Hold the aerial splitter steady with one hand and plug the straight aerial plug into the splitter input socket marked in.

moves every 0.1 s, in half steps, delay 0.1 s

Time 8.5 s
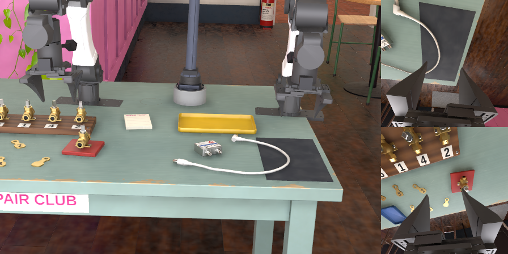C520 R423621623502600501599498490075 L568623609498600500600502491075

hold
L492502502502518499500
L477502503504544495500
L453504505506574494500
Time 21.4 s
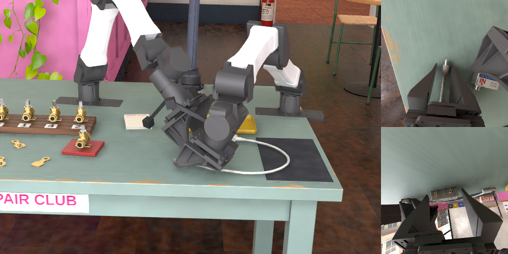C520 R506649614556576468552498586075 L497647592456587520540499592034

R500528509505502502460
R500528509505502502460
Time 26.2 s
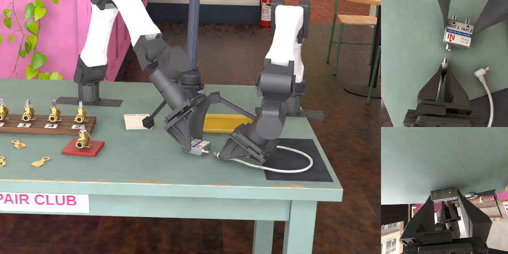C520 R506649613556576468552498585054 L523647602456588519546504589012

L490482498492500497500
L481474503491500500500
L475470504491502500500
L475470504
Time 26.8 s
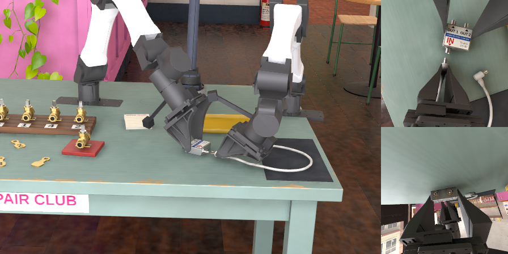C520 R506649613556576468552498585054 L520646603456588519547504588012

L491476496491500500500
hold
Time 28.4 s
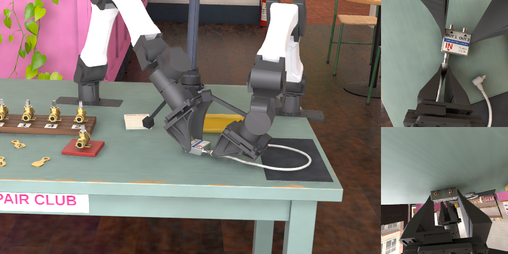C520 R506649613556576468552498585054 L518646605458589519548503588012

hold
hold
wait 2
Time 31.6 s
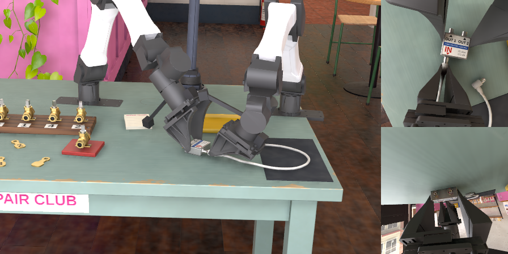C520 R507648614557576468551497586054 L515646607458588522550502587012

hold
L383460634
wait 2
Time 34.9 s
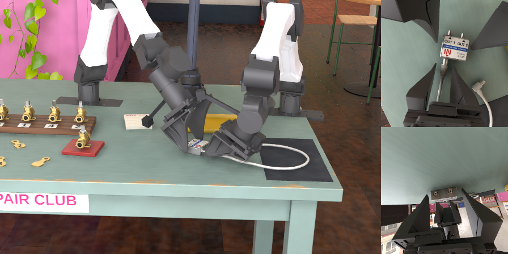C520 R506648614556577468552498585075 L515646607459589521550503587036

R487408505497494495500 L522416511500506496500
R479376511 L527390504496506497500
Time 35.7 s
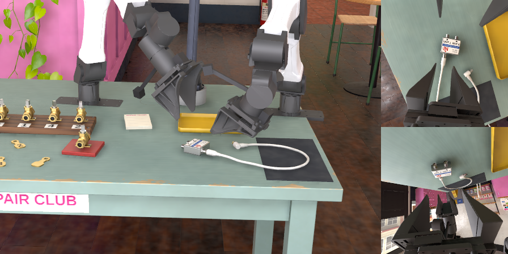C520 R499628617558574466551499586075 L520630604459589521550503586036

hold
R484498522505496502500
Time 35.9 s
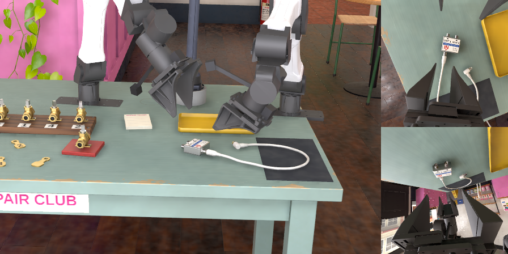C520 R498628618557575467551498586075 L521628603459589521550503586036

hold
hold
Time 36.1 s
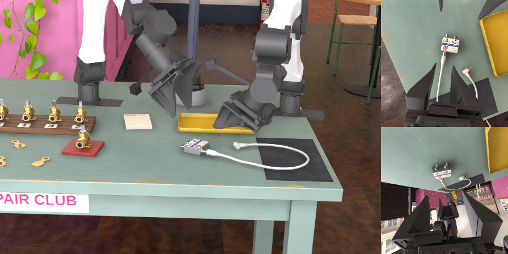C520 R497628619557576468551498586075 L521627604459589522551503586036

hold
hold
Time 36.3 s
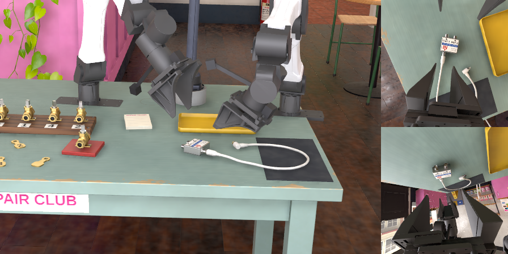C520 R497628619557576468551498586075 L521627604459589522551502586036

hold
hold
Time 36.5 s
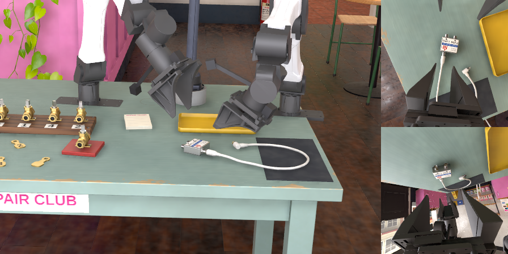C520 R497628619557576468551498586075 L521627604459589522551502586036

hold
hold
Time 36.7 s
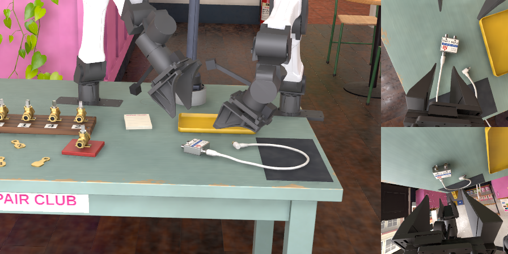C520 R497628619557576468551498586075 L521627604459589522551502586036

hold
hold
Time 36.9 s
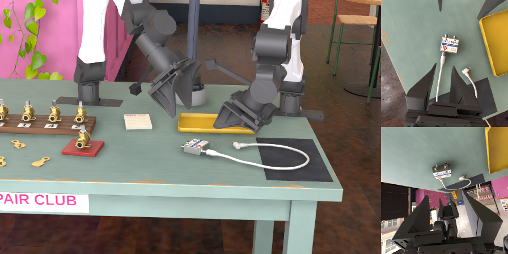C520 R497628619557576468551498586075 L521627604459589522551502586036

done
